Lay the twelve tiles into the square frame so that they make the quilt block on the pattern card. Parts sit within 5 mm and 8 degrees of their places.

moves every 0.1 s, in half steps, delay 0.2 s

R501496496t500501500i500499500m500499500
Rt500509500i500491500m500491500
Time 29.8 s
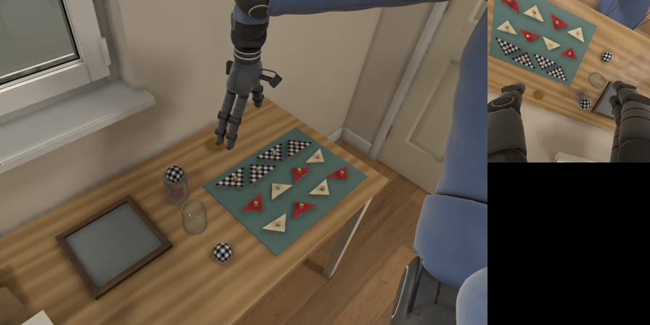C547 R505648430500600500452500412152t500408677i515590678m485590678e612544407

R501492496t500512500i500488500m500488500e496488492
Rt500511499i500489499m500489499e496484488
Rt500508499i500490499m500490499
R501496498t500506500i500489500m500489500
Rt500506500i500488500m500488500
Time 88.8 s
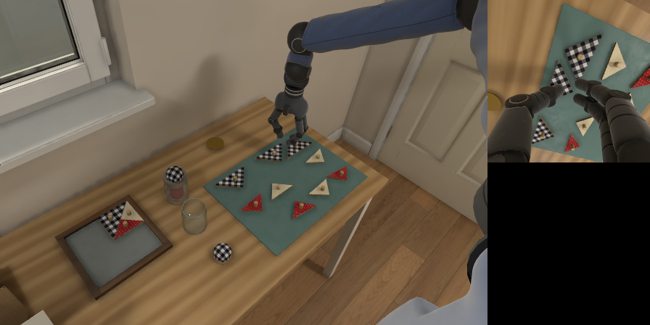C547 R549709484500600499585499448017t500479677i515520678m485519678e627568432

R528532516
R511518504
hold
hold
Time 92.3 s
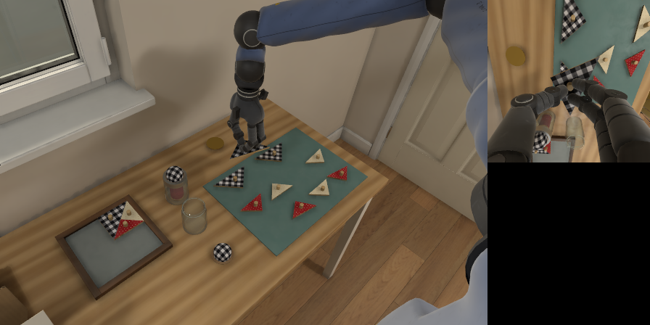C547 R507688450500600500568500427002t500487676i515515678m485509677e608564437

R410474423498516499500e412490510
R410478423498516499500e407492506
R410484423500516500500e406496504
R410490423500516500500e399502497
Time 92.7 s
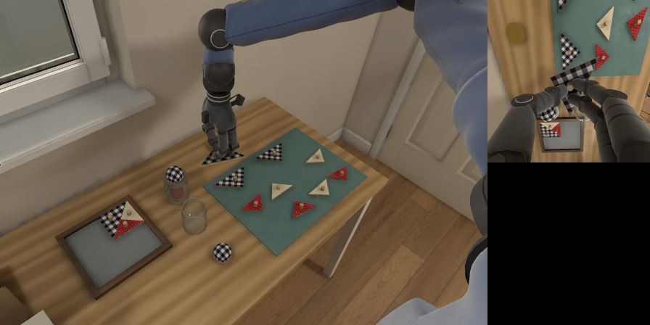C547 R487682435500600500559500419002t500487676i515515678m485509677e591561440

R410494423500516500500e398502495
R410496423499516502500e398506489
R408496422499516502500e399504487
R412506423499516502500e397508480
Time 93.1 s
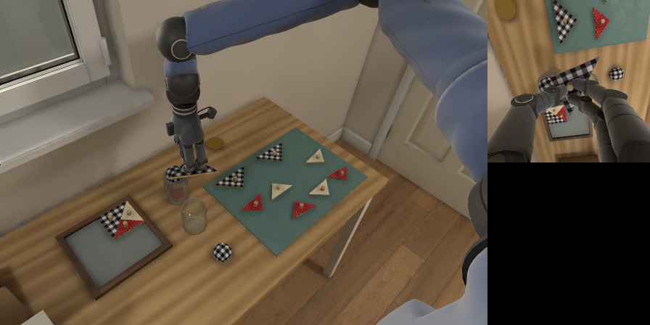C547 R468680420501600500549500413002t500487676i515515678m485509677e570561440

R412514423500514500500
R420534430500514500500
R432556439499512502500
R447582450499512502500
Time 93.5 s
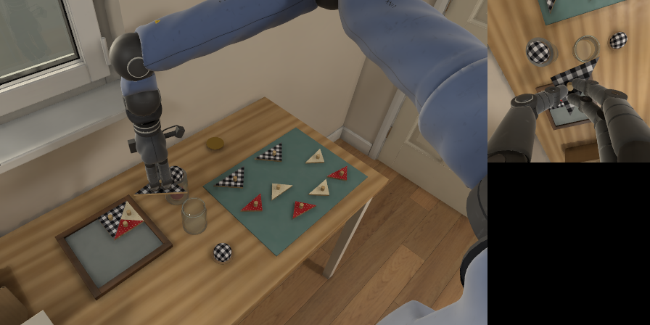C547 R448683404501600500539500408002t500487676i515515678m485509677e547562436

R460598463499512502500
R468606470499512502500e449560476
R476600477499508502500e457556477
R486576485501504503500
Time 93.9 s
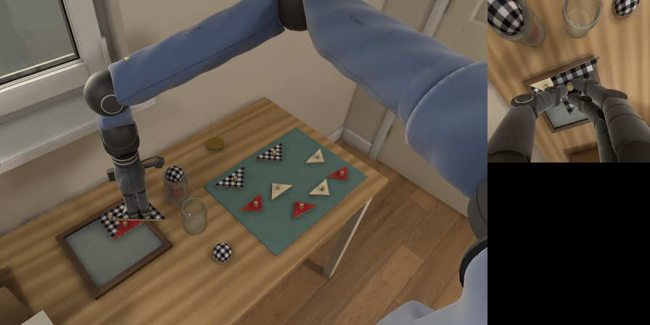C547 R437701396501600499530499405002t500487676i515515678m485509677e530571431

R496554492501502503500i500495498
R501526496
R503508499
hold
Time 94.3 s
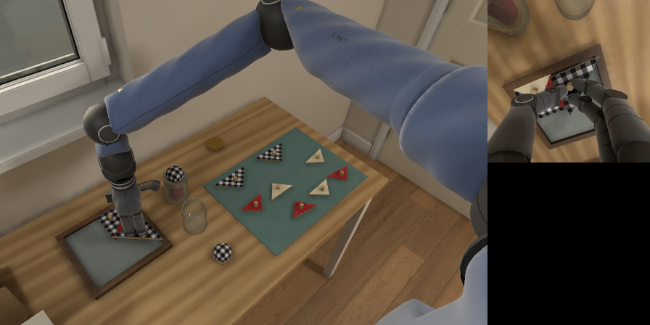C547 R434716393501600499527499404002t500487676i515515678m485509677e523581428

hold
hold
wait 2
R498500499500502500500
R495506502500504500500
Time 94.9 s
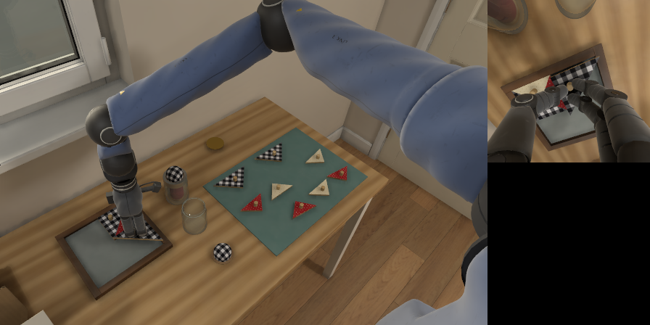C547 R434717393500600499527499404002t500487676i515515678m485509677e524582428

R497510501
R500512500
R501512498
R501510498
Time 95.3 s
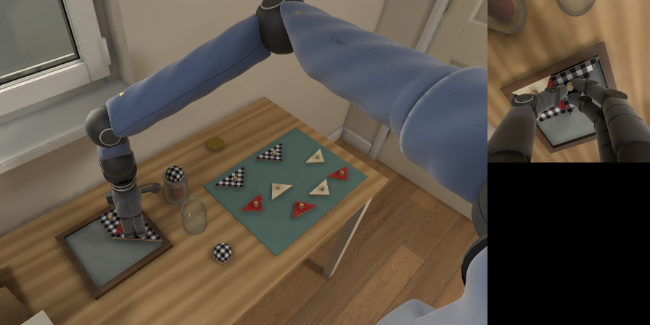C547 R433719394500600499525499403002t500487676i515515678m485509677e523583427

R503506499
R502504501
R502504501
R503504499
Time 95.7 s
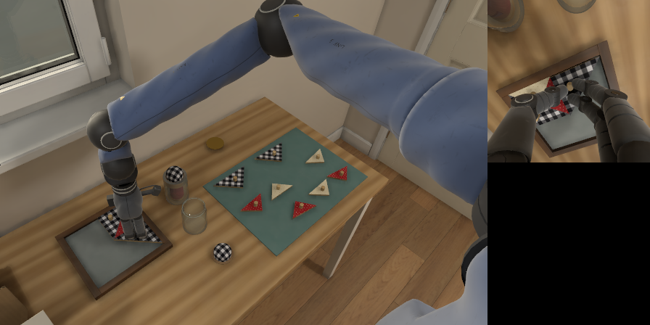C547 R433721394500600499525499403002t500487676i515515678m485509677e523584427

hold
R501498498
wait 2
Rt500502500i500496499
Rt500501500i500499500
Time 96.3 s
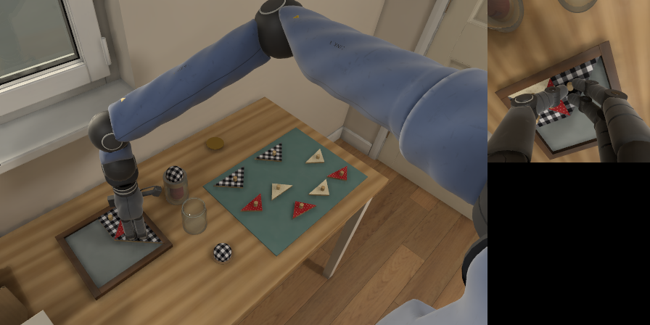C547 R433722394500600499525499403002t500487676i515516678m485509677e523585427

Rt500499500i500501500m500501500
Rt500497500i500502500m500503500
Rt500496500i500503500m500504500
Rt500496500i500504500m500504500
Rt500496500
Ri500503500
Rt500497500i500503500
hold
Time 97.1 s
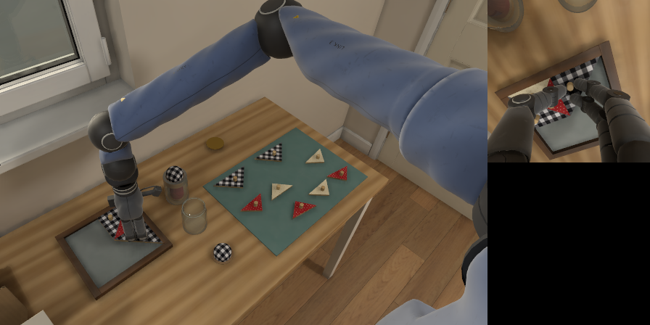C547 R433722394500600499525499403010t500483676i515519678m485513677e523585427

Rt500498501
hold
Rm500503501
R501494498i500497500m500504501
R503478499
R504454499t500498500i500499500m500504500
R512422502500496500500
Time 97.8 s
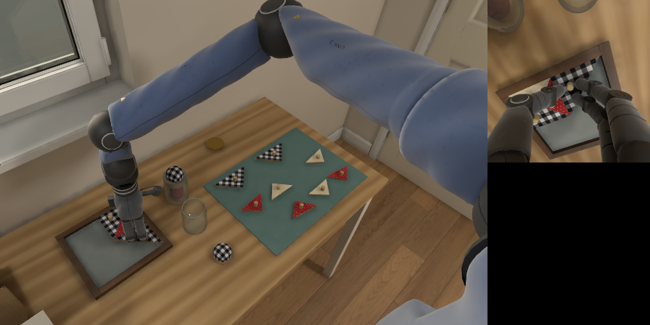C547 R433722394500600499525499403015t500481677i515520678m485516678e523585427

R520400505500490500500e526446517
R526388511500488500500e535436520
R532386513501486498500e542438521
R541392516501484498500e552442522
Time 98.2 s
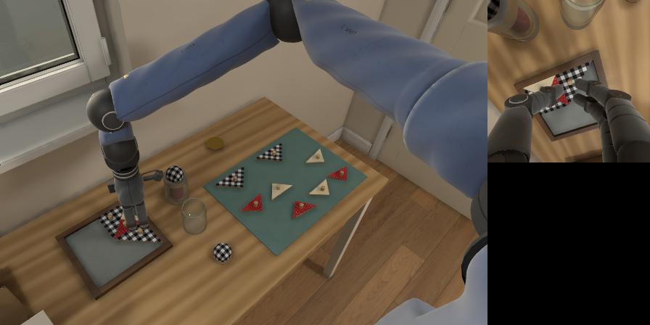C547 R436705396500600500530500404018t500479676i515520678m485519678e528577430

R550400519501482498500
R573424529501480498500
R593448538501480498500
R603474544499480497500
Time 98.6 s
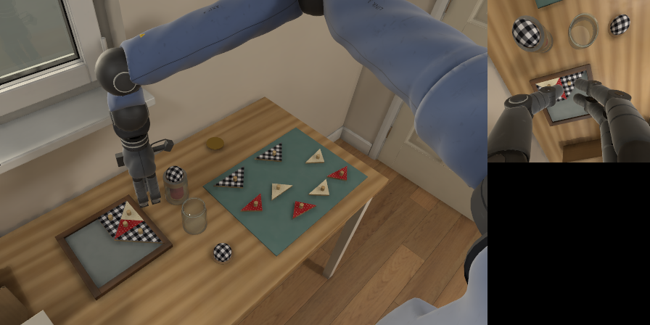C547 R446684399499600500541500409018t500479676i515520678m485519678e539564434

R605486544499480497500
R606496543501478498500e611494517
R606504543501478498500
R606514543501478498500
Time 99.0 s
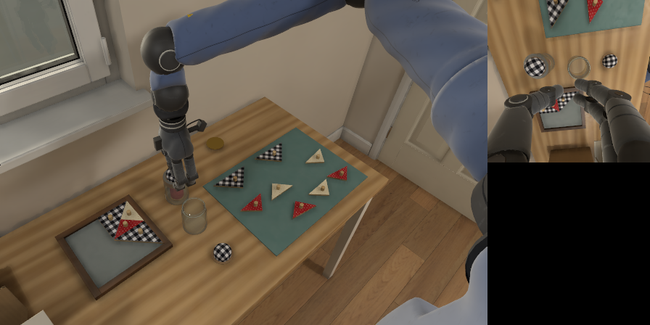C547 R467680408499600500554500416018t500479676i515520678m485519678e562561439

R603522544500478500500
R602530541500478500500
R600538541500480500500
R596546539501480498500
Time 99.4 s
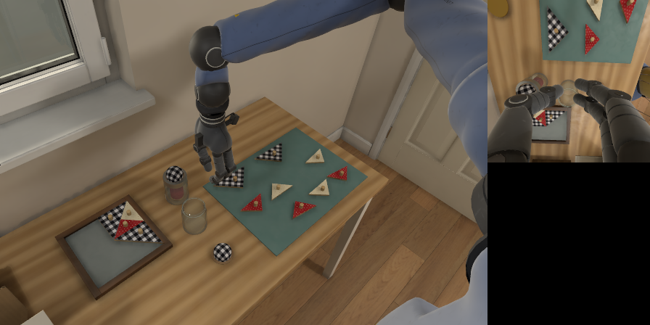C547 R489684417499600500567500426018t500479676i515520678m485519678e585562440

R595552539501480498500
R593556538500480500500
R591556537502482501500
R591556537502484501500
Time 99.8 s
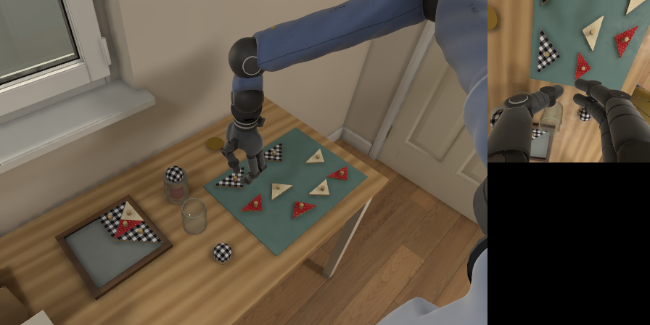C547 R510694426501600500577500436018t500479676i515520678m485519678e605566438

R589558537502484501500
R586558534500486500500
R580556532500488500500
R554548521
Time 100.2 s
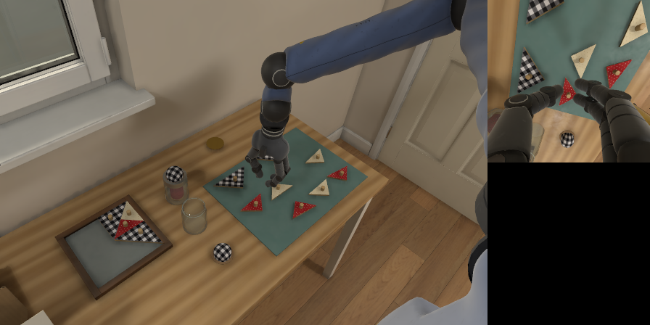C547 R529707434500600500584500446018t500479676i515520678m485519678e621568434

R532538511501498503500
R510520501
hold
hold
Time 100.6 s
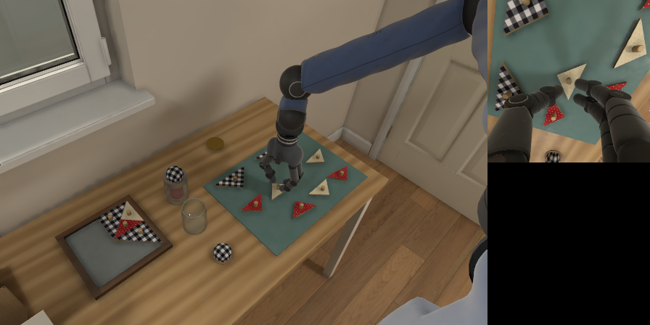C547 R539717438500600500587500450018t500479676i515520678m485520678e628570431

hold
R503514499
R503532499t500504500i500496500m500496500
R503536499t500505500i500495500m500495500
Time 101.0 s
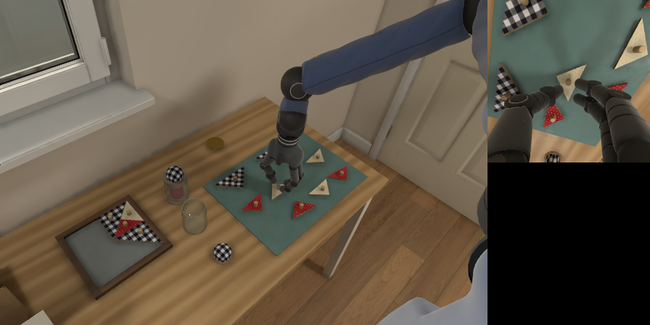C547 R539718438500600500587501450018t500479676i515520678m485520678e628570431

R499526497i500495500m500495500e476502509
R501514496t500505500i500495500m500495500e484500505
Ri500495500m500495500
R503510497t500504500
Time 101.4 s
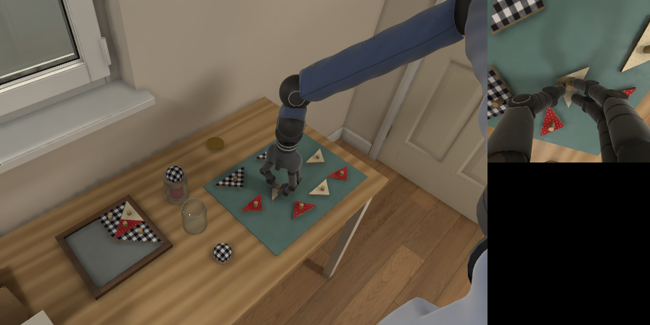C547 R539723438500600500587501450009t500483676i515515678m485515678e625571432

Rt500499500i500501500m500495500
Ri500501500m500496500
Rt500501500i500499500m500500499
Rt500504499i500497499m500500499
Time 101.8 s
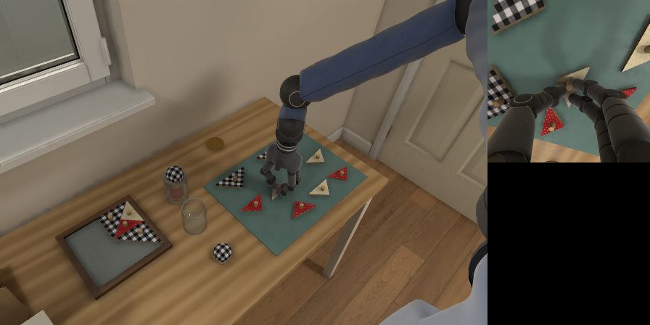C547 R539724438499600501587501450004t500485676i515514678m485509678e625571432

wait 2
R503490497
R500470494
R479444482
R456426468i500496499
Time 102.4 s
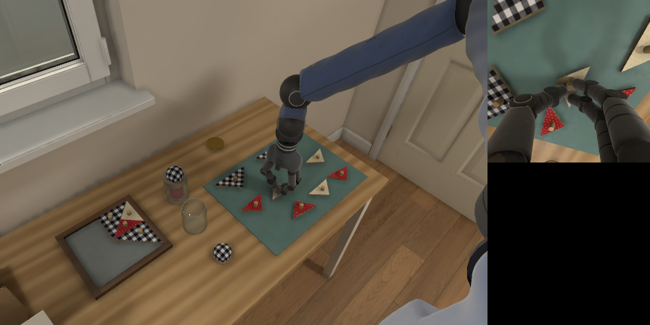C547 R539723438500600500587501450003t500486676i515514678m485509677e625571432

R433424456501498498500
R422428450
R416434448
R419436447
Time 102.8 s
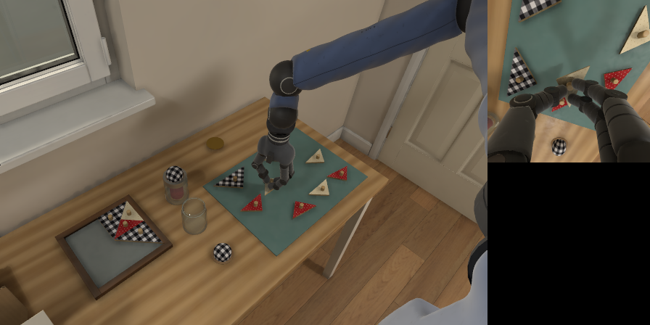C547 R529709432499600501587501451003t500486676i515514678m485509677e624569433

R417438446e424484518
R418438444e418480516
R415440446e413482515
R414444443e409484513
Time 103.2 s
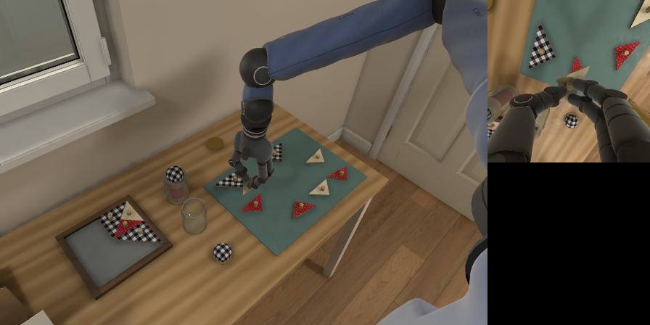C547 R511696422500600501587501451003t500486676i515514678m485509677e610567437

R410450442e406486510
R410456442e401482506
R409466439498498499500
R405472438
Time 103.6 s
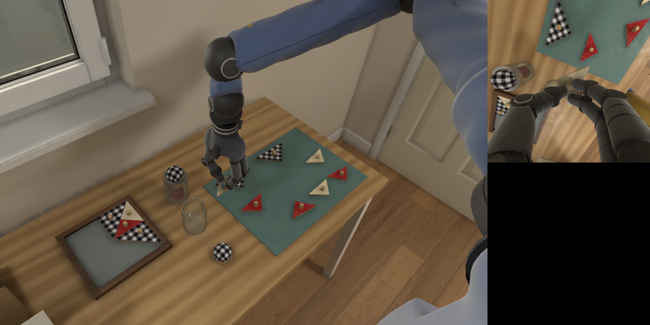C547 R492685411500600501587500451003t500486676i515514678m485509677e591563440

R406486436
R405496438
R407514439
R411530440
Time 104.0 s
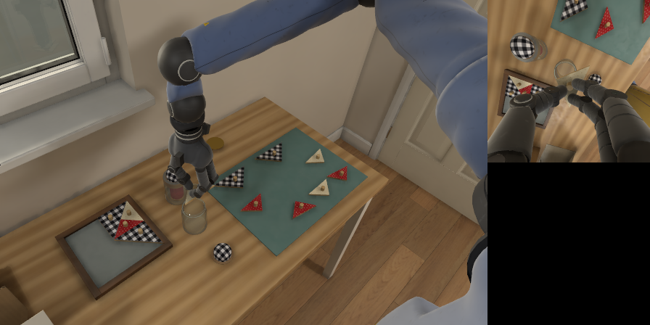C547 R472681399500600500587500451003t500486676i515514678m485509677e567561440

R418548444e395516475
R424562449
R435576457
R445586462
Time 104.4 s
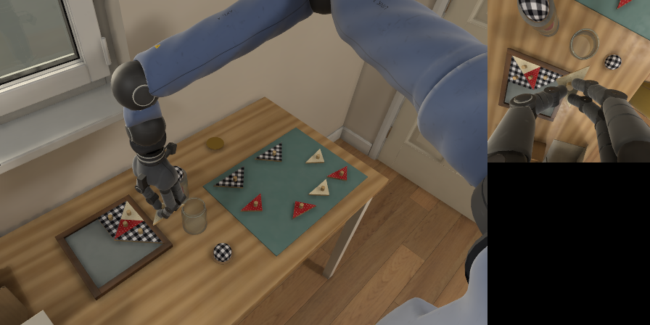C547 R453690388501600500587499451003t500486676i515514678m485509677e543564435

R456594468
R466590476499498502500
R480572485e469546481
R492550493e481530487
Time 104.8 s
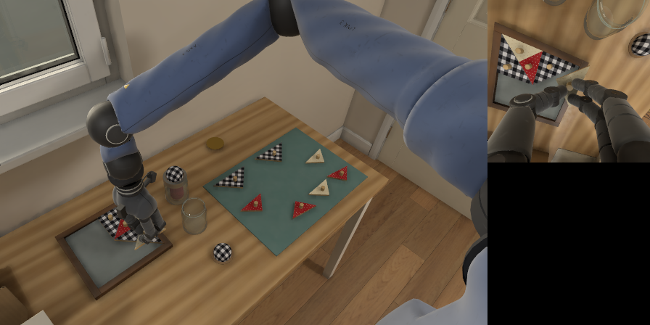C547 R441708381501600500587499451003t500486676i515514678m485509677e526574429

R499524497
hold
hold
hold
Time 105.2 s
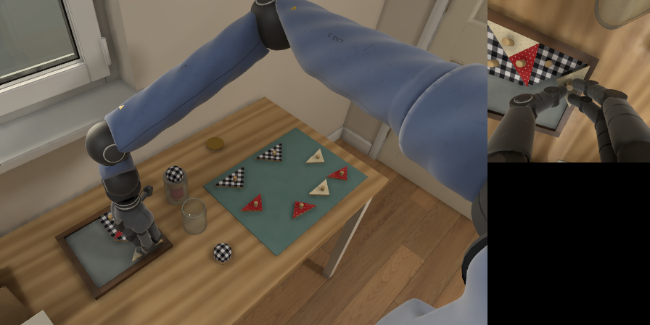C547 R439718380501600499588499452003t500486676i515514678m485509677e521580426

hold
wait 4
R503498497
hold
hold
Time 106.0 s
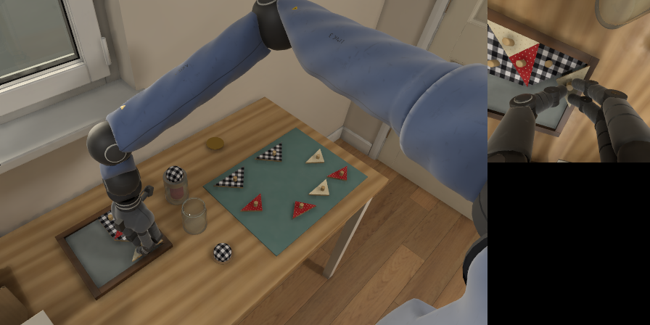C547 R439717380500600499588499452003t500486676i515514678m485509677e521580427

hold
R498500499500502500500
R496504499500504500500
R498508499
R501510498
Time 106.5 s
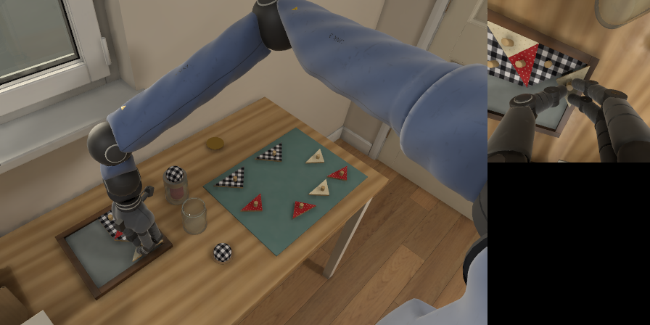C547 R439718380500600499587499451003t500486676i515514678m485509677e521580427

R501512498
R501510498502500501500
R501508496
R503504497
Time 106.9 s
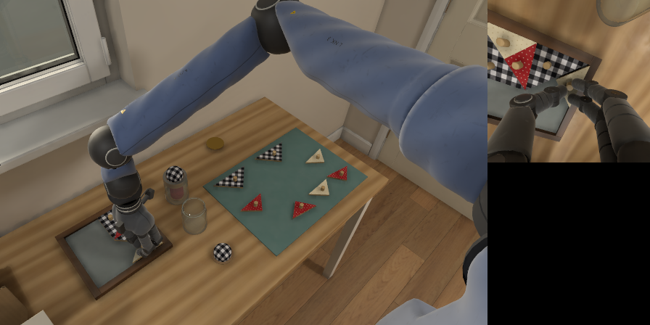C547 R439721380501600499587499451003t500486676i515514678m485509677e521582426

R503504497
R503504499
hold
hold
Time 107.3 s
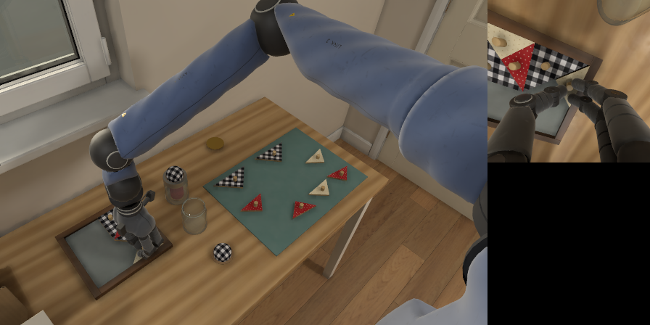C547 R439723380500600500587500451002t500486676i515514678m485509677e521583426

Rt500501500i500498499
Rt500501500i500499500
Rt500498500i500502500m500502500
Rt500497500i500503500m500503500
Rt500496500i500503500m500504500
hold
Ri500503501m500501500
Rt500497501i500503501
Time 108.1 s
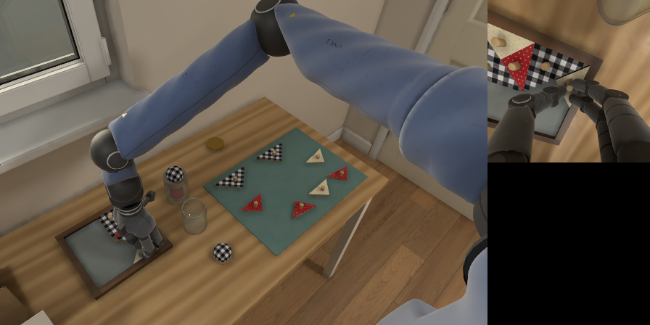C547 R439723380500600500587500451006t500485675i515516677m485511677e521583426

Ri500503501
Rt500497501i500504501
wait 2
R501480496t500497501i500503501
R505456498t500495501i500505501m500502500
R514426503t500498501i500501501m500505501
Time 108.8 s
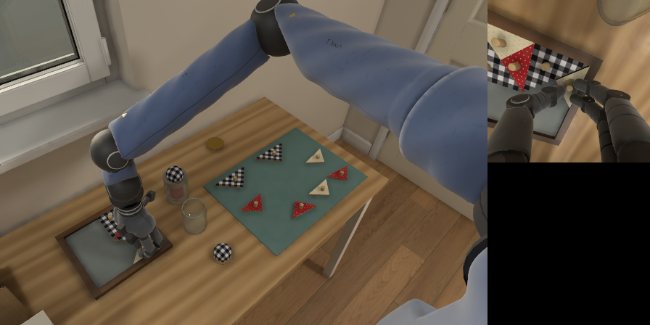C547 R440722380500600500587500451010t500482676i515518678m485513677e521583426

R527408507500502500500i500499500m500506501e537446523
R540400514
R553406518501502498500
R572426525499504497500
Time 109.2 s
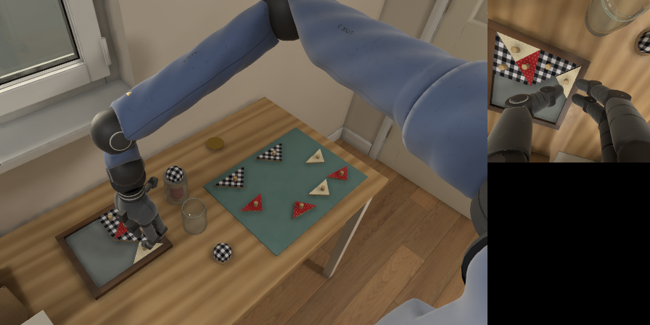C547 R443707381499600500587500450017t500479677i515520679m485517677e526576429

R589446530499504497500
R602466535499504497500
R604478536501504498500e605488525
R606490536501504498500e609490522
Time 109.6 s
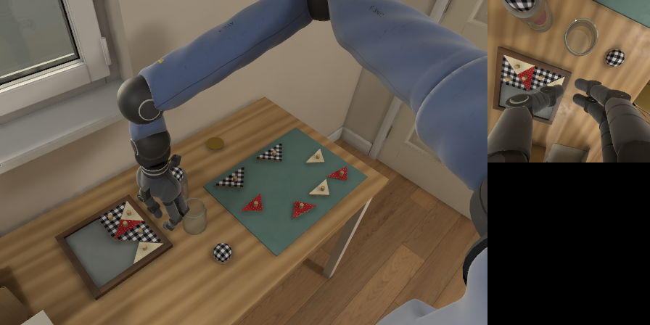C547 R459693386500600500585500448017t500479677i515520678m485519678e543567435

R604494536
R605496534499504497500
R606496536501504498500m500501501
R606502536501504498500e620502501
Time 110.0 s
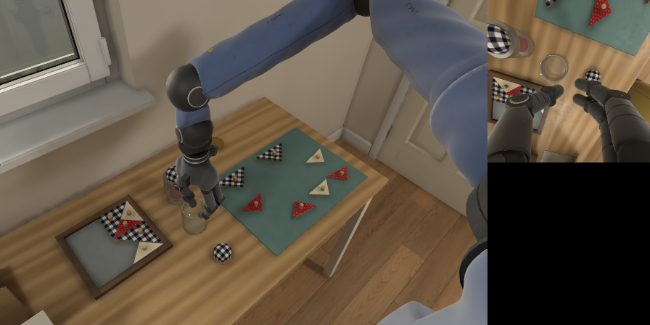C547 R481691394500600500584500446017t500479677i515520678m485519678e566565440

R606506536501504498500e623500498
R605510534500504500500
R604518536500504500500
R600524534500504500500
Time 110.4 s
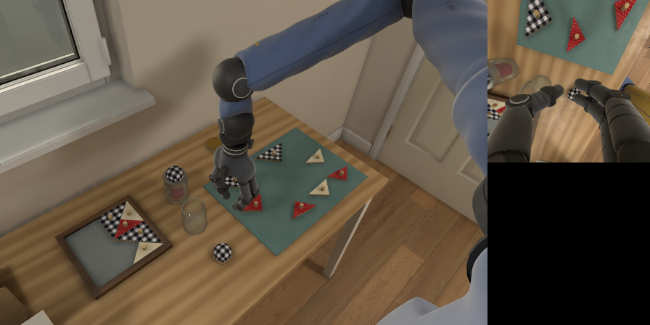C547 R504693401500600500582500443018t500479677i515520678m485520679e591565440

R598536534501504498500
R597542533501504498500
R595542532500504500500
R597544531
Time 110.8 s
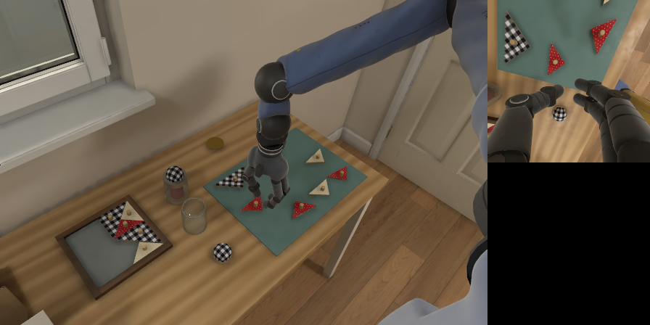C547 R522698408500600500581499441018t500479677i515520678m485520679e616568435

R597544531502502501500
R591542531502502501500
R583542528500504500500
R557538518
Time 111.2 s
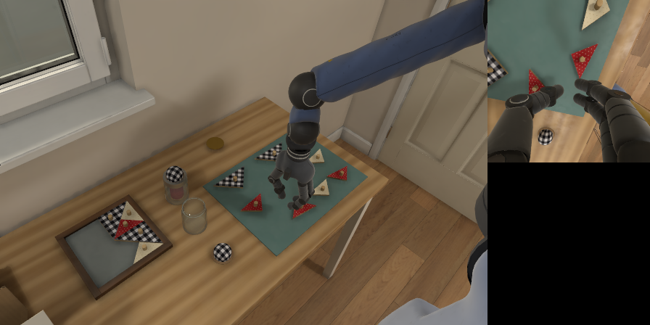C547 R545709415501600500580499440018t500479677i515520678m485520679e635569429

R533534509
R510518501
R503504499502500501500
hold
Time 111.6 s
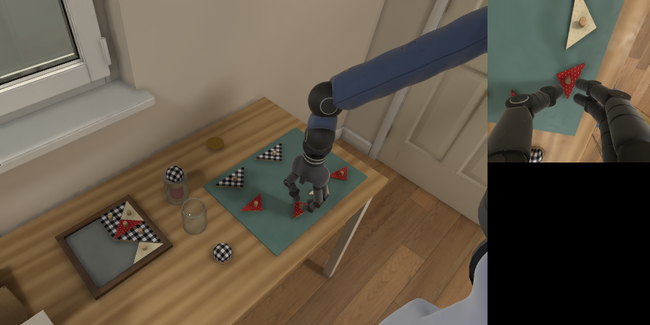C547 R555717419501600499579499439018t500479677i515520678m485520679e643568425

hold
hold
hold
R497498497
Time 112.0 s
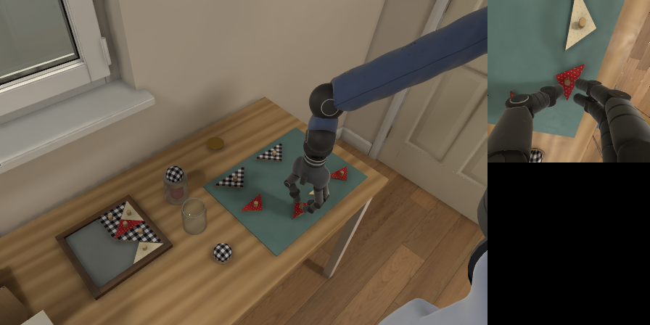C547 R556718419500600500579500438018t500479677i515520678m485520679e643568424

hold
hold
hold
R498510499
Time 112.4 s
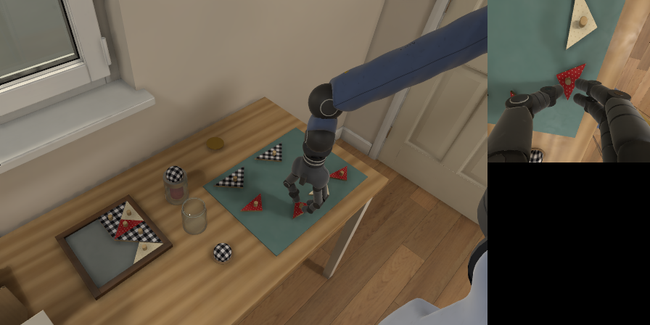C547 R555718419500600500579500438018t500479677i515520678m485520679e643569425

R496524501t500505500i500495500m500495500
R496528501t500506500i500494500m500494500
R499524497t500506500i500494500m500494500
R501512496t500506500i500494500m500494500
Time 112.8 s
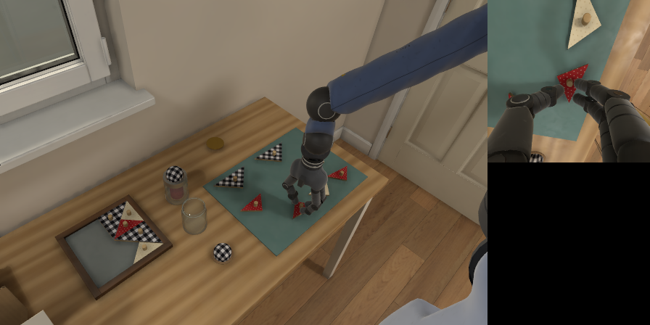C547 R555721419500600500579499438013t500482677i515517678m485518679e641569426

Rt500501500i500499500m500494500
R503502497i500499499m500494499
Rt500504499i500496499m500498499
Rt500506498i500495498m500499498
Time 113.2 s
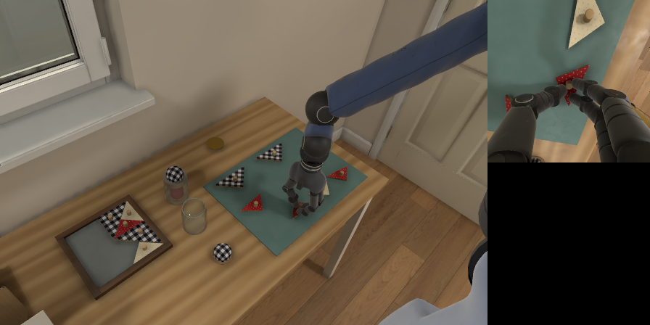C547 R554723419500600500579500438004t500486677i515514679m485510679e639570427

hold
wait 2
R501482496
R498462495
R474444489500504500500
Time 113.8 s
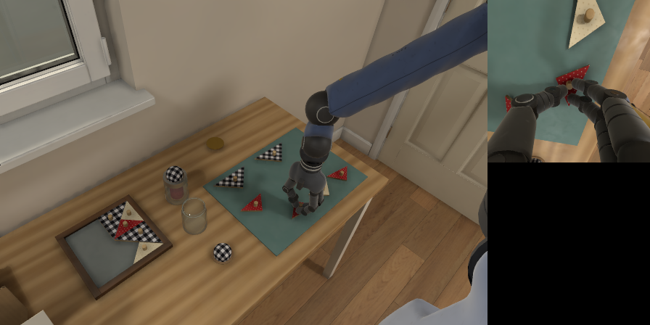C547 R554723419500600500579500438002t500487677i515514678m485508677e639570427

R446434479500510500500
R422434473500518500500
R409440469501522498500
R403444469501526498500e414496534
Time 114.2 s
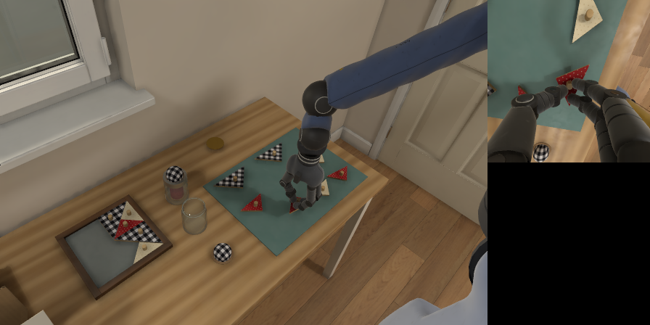C547 R549714418500600500577500436001t500487677i515515678m485508677e639569426

R402444466498528499500e407490532
R403444467500530500500
R406446466501532498500
R406450466500534500500
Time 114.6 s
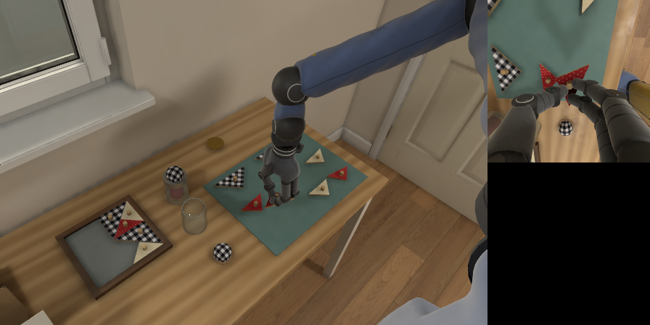C547 R529702412500600500564500423001t500487677i515514678m485508677e623568433

R400452466500534500500
R400454466500534500500
R398456465500536500500e392482512
R398460465500538500500
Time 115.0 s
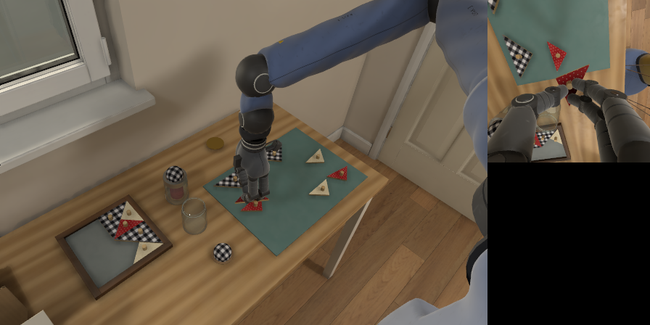C547 R509692406500600500543500410001t500487677i515514678m485508677e603566438

R398464465500536500500
R398468463500536500500
R398474463500536500500
R397486463500536500500e392498488
